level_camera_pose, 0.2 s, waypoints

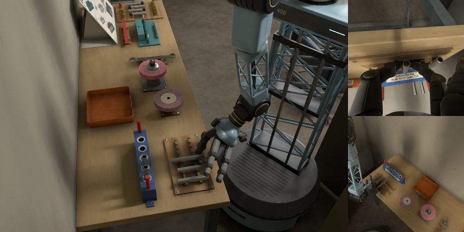R 95 999 794, -63 74 -25, 18 -17 -97, 25, tips 0 -25 175, 30 125 157, 0 23 178, -30 125 157. Camera 1884, -1 71 71, 100 1 0
R524750448437574475518483403025t500500500i500500500m500500500r500500500

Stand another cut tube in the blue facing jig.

R524749448437573474518481403015t500505500m500494500r500499501
